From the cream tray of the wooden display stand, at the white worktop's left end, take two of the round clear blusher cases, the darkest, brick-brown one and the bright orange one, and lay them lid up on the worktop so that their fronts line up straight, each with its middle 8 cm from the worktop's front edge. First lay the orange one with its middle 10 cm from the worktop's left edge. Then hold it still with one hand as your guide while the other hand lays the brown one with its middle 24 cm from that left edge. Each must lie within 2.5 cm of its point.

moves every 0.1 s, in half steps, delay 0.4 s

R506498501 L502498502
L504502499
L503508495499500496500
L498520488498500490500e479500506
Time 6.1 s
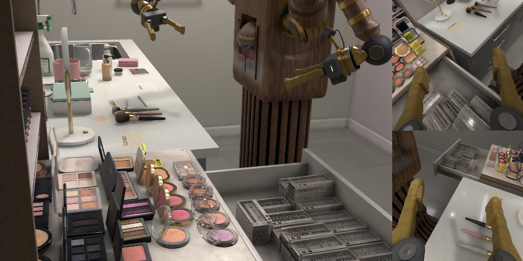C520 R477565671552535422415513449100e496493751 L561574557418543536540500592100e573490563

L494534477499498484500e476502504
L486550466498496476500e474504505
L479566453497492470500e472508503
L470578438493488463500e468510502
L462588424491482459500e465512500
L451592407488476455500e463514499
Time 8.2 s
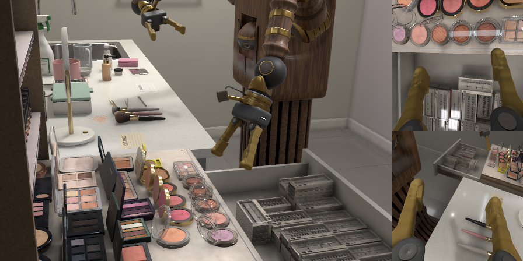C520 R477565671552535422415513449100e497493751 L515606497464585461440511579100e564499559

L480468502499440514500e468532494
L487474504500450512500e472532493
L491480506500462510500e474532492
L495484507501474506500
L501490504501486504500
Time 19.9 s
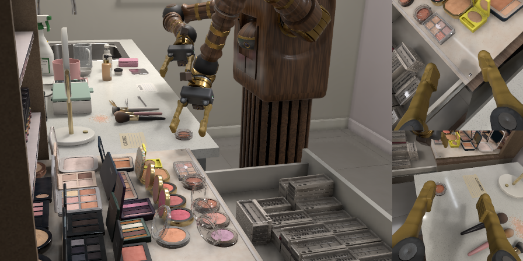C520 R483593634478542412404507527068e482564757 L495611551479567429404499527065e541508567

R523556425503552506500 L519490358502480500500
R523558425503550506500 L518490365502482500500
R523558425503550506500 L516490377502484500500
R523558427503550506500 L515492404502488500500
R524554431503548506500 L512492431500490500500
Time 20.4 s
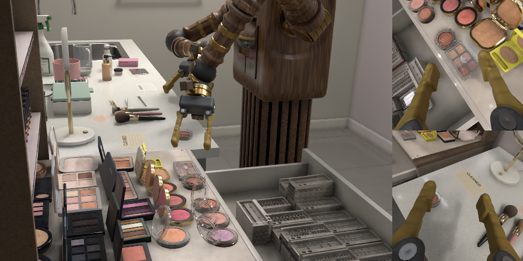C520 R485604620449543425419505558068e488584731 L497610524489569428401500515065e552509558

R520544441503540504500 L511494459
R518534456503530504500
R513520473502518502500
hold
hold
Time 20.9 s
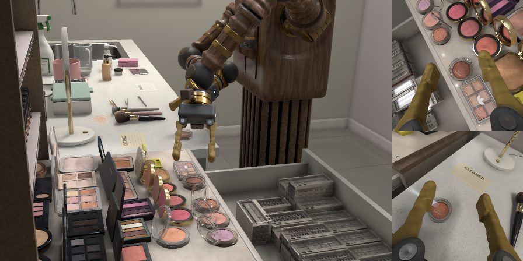C520 R488615606427542446441501581068e502593706 L499609506495570429400500507065e556512555

hold
hold
hold
hold
hold
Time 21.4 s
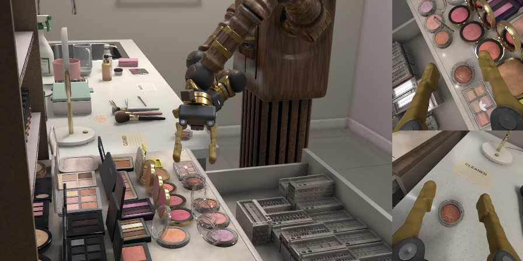C520 R490617603423542453448500585068e507594699 L499609505495570429400500506065e556513554

R506496501
hold
hold
R504498501
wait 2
R502508502 L506506501
R500516500 L504518501
R498530500 L504534501
R498540498 L504544501
R498544500 L506548501
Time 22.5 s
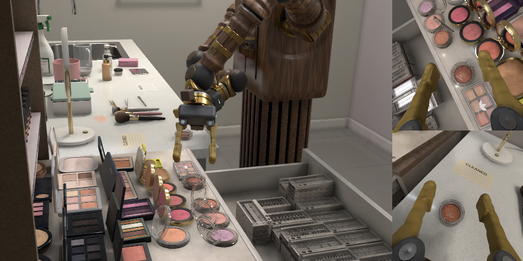C520 R490617603423542453448500585068e507594699 L499609505495570429400500506065e556513554

R502546500 L506548501500500500500
R502540502 L506542501
R504532501 L506534501
R502520502 L506520501
L506510501
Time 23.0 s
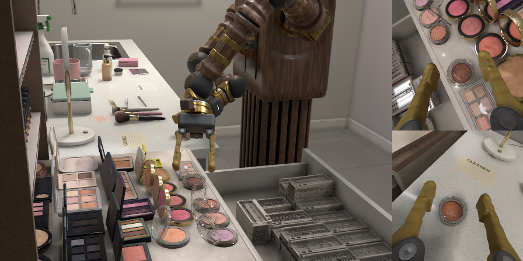C520 R489623603423542453448500585068e509596699 L499616505496570429400500506065e552518554

hold
R504500501500500500479 L506498501500500500482
hold
hold
hold
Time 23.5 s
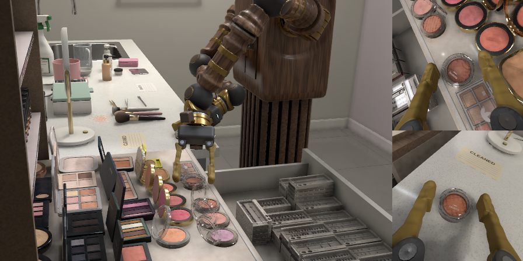C520 R489629603423542453448500585068e510597700 L499622505495570429400500506065e550521554

hold
R502498502500500500495 L506496499500500498494
hold
hold
hold
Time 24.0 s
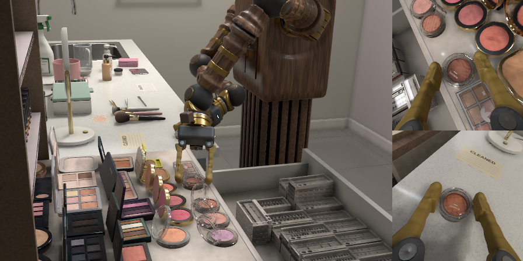C520 R489629603423542453448500585051e510597700 L499622505495570429400500506052e550522554

hold
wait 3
L508496501
hold
hold
hold
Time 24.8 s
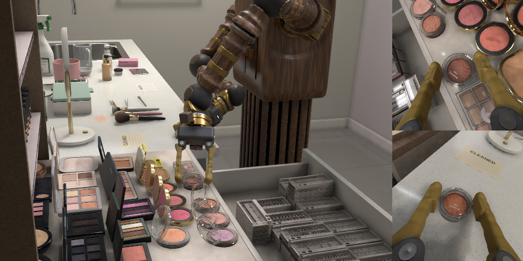C520 R489629603423542453448500585051e510597700 L499622505496570429400501506052e550522554

hold
R502500500 L508484501
L511468502
L517436503
R504500501 L520410509e512452512
L514400534
L504408566498502500500
L490434601498504500500
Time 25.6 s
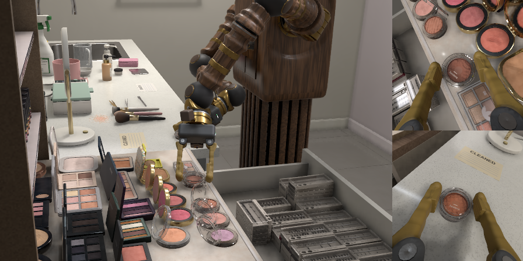C520 R489629603423542453448500585051e510597700 L500619505496570429400500506052e552519554

L480458626498506500500
L473478639
L469486644500506498500
L470490646500506498500
L468490646500506500500
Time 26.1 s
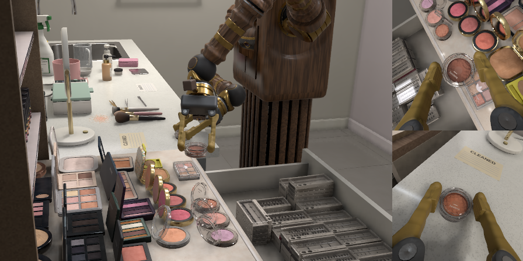C520 R489629603423542453448500585051e510597700 L500605515494570429400500508052e557508556

L470492648500506500500
L468492648502506500500e413504579
L468492648502506500500
L468492648502506500500
L468490648500506500500
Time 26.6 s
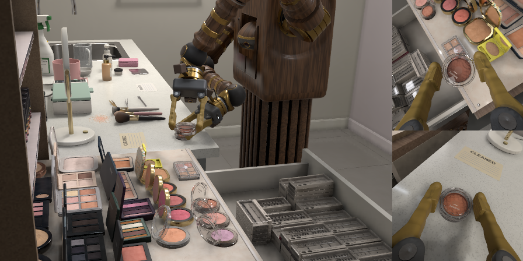C520 R489629603423542453448500585051e510597700 L492602545491570429401500512052e544502568

L470492648500506500500
L470494648500506500500
L474500647500506500500
L478508648500506500500
L486516649502506500500
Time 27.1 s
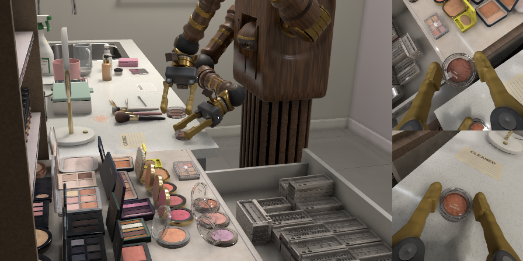C520 R489629603423542453448500585051e510597700 L485600573488570429401500516052e532501584

L495528649
L503536648
L510546645
L514552642
L516554633
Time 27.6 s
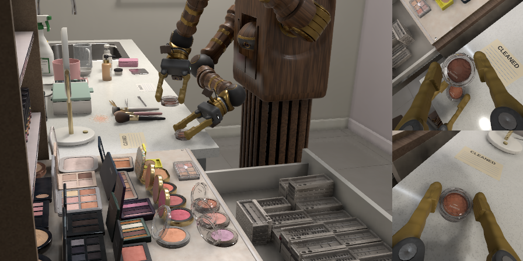C520 R489629603423542453448500585051e510597700 L481601598486570430402500520052e523503598

L518550621
L516540597
L513530571e481562540
L509516541e486546515
hold
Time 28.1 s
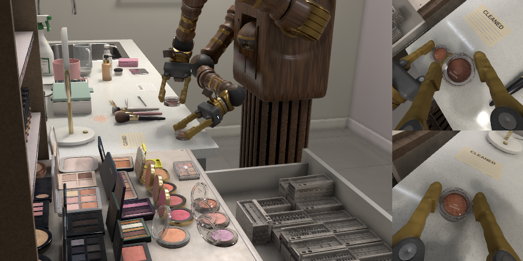C520 R489629603423542453448500585051e510597700 L482611627486570430402500520052e513515622

L505502507
hold
hold
hold
hold
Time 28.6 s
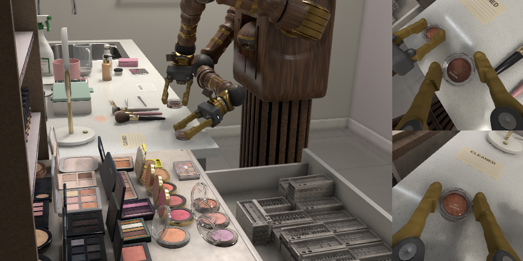C520 R489629603423542453448500585051e510597700 L483615636486570430402500520052e511521627

hold
L502500502
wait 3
L504508499e490532492
L504520499e488544488
L504542499e483566485
L504558499e483574487
L504560499e483584487
L504556499e487582482
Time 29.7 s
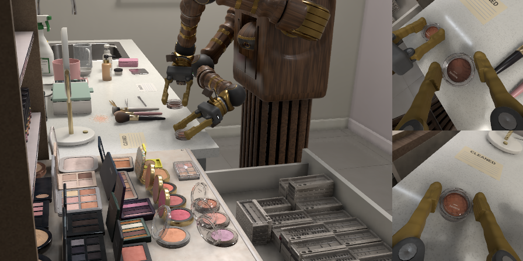C520 R489629603423542453448500585051e510597700 L483616636486570430402500520052e511522627

L504544499e491568481
L504536499
hold
L504512501500500500512
hold
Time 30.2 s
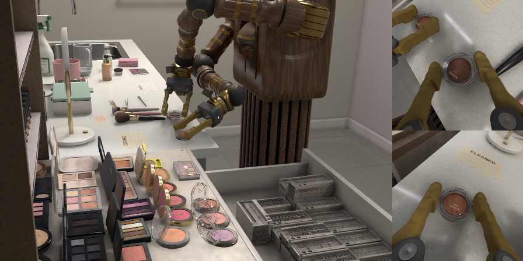C520 R489629603423542453448500585051e510597700 L483627636486570430402500520052e508534624

hold
hold
hold
hold
R502500502500500500524 L504488501
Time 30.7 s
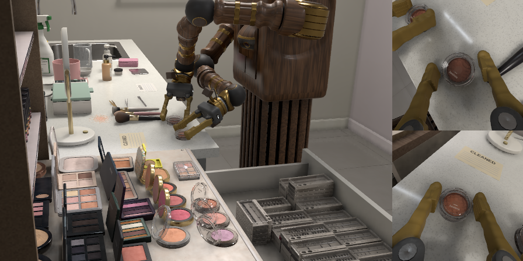C520 R489629603423542453448500585051e510597700 L483630636486570430402500520064e508537624

L504476501
L504450499
R502496500 L502428498
R502488500 L497402492
R504472501 L490386488
R510448510 L487384484
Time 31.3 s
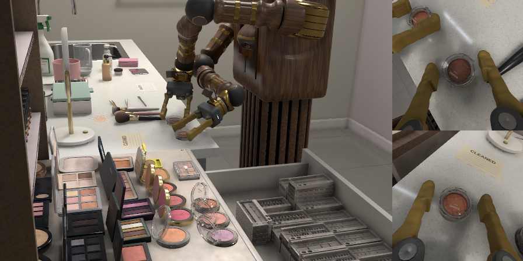C520 R489629603423543453448500585075e510597700 L483628636486570430402500520064e508536624

R518426521 L487394484
R532418539 L492416487
R544424551 L495440493
R544440551 L499464496
R536458542
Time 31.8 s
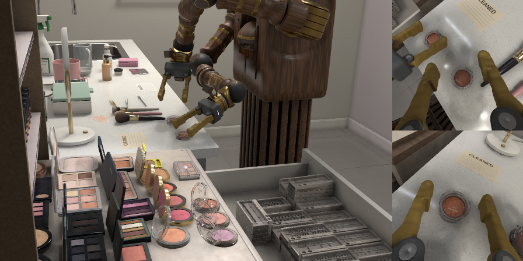C520 R490623604423543453448501585075e509596700 L481608633486570431402500520064e511520618

R523474526
hold
hold
hold
hold
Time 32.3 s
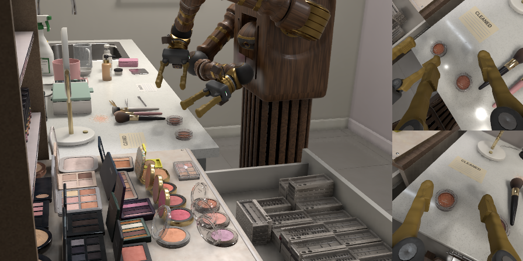C520 R497612612423543452448501585075e505595703 L479600632486570430402500520064e513515616

hold
hold
hold
hold
hold
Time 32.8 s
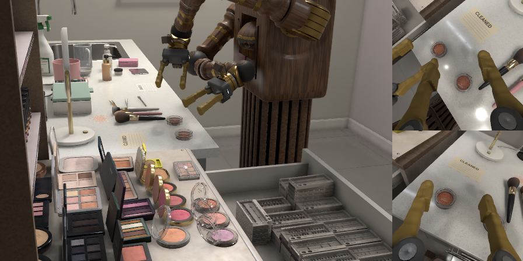C520 R497612612423542453448500585075e505595703 L479600632486570430402500520064e513515616

hold
hold
hold
hold
hold
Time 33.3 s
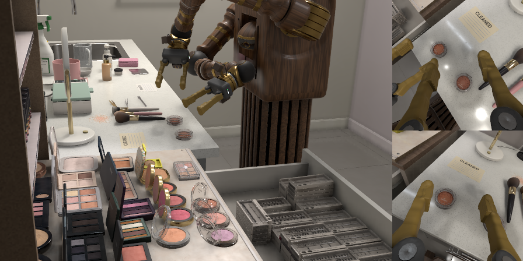C520 R497612612423542453448500585075e505595703 L479600632486570430402500520064e513515616

done
